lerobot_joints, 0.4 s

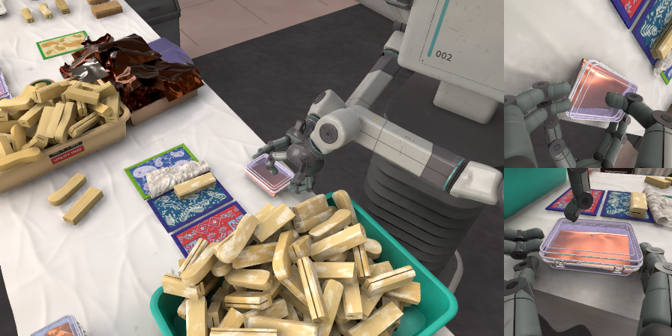R joints -51 -4 3 121 -43 1 129, 324 -332 819, 91 -7 -41, -5 -100 6, 126, tips 0 -74 145, 12 71 147, -12 73 147. L joints 52 -6 -94 89 35 -64 -155, 363 -295 839, 16 -46 -88, 23 -85 48, 39, tips 0 29 130, 12 -28 131, -12 -27 131. Torso joints 312. Camera 986 81 1641, -55 -42 -72, -61 79 1
{"right_j1.pos": -51.3, "right_j2.pos": -4.1, "right_j3.pos": 3.0, "right_j4.pos": 120.6, "right_j5.pos": -42.8, "right_j6.pos": 0.6, "right_j7.pos": 128.8, "right_grip.pos": 100, "right_thumb_x.pos": 0.0, "right_thumb_y.pos": -74.3, "right_thumb_z.pos": 145.5, "right_index_x.pos": 11.5, "right_index_y.pos": 71.3, "right_index_z.pos": 147.2, "right_middle_x.pos": -11.5, "right_middle_y.pos": 72.8, "right_middle_z.pos": 147.0, "left_j1.pos": 51.6, "left_j2.pos": -5.7, "left_j3.pos": -94.3, "left_j4.pos": 88.7, "left_j5.pos": 34.6, "left_j6.pos": -63.9, "left_j7.pos": -155.1, "left_grip.pos": 31, "left_thumb_x.pos": 0.0, "left_thumb_y.pos": 29.0, "left_thumb_z.pos": 129.7, "left_index_x.pos": 11.5, "left_index_y.pos": -27.6, "left_index_z.pos": 130.7, "left_middle_x.pos": -11.5, "left_middle_y.pos": -27.4, "left_middle_z.pos": 131.1, "t1.pos": 311.7}

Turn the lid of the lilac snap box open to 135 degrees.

{"right_j1.pos": -51.5, "right_j2.pos": -3.6, "right_j3.pos": 2.8, "right_j4.pos": 121.0, "right_j5.pos": -42.7, "right_j6.pos": 0.2, "right_j7.pos": 129.0, "right_grip.pos": 100, "right_thumb_x.pos": 0.0, "right_thumb_y.pos": -74.4, "right_thumb_z.pos": 145.5, "right_index_x.pos": 11.5, "right_index_y.pos": 65.3, "right_index_z.pos": 149.9, "right_middle_x.pos": -11.5, "right_middle_y.pos": 73.4, "right_middle_z.pos": 147.7, "left_j1.pos": 51.7, "left_j2.pos": -5.1, "left_j3.pos": -94.1, "left_j4.pos": 88.9, "left_j5.pos": 34.6, "left_j6.pos": -63.7, "left_j7.pos": -154.9, "left_grip.pos": 30, "left_thumb_x.pos": 0.0, "left_thumb_y.pos": 29.6, "left_thumb_z.pos": 129.7, "left_index_x.pos": 11.5, "left_index_y.pos": -27.9, "left_index_z.pos": 130.8, "left_middle_x.pos": -11.5, "left_middle_y.pos": -23.7, "left_middle_z.pos": 130.6, "t1.pos": 311.7}
